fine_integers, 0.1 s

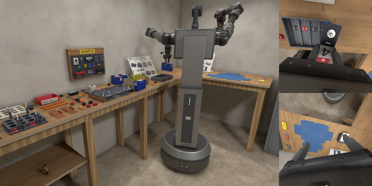R 535 -307 1333, 0 0 -100, 0 100 0, 110. L 403 274 1029, 1 0 -100, 82 -57 0, 40. Base. Camera -1724 93 1321, 92 23 -30, 24 -97 0
53452,-30689,133254,-17,-31402,2,11000,40300,27439,102890,27809,14579,91,3978,0,0,0

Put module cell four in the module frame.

53460,-30681,133234,-12,-31412,13,11000,38921,28522,100674,26646,16757,-67,2984,3,0,0
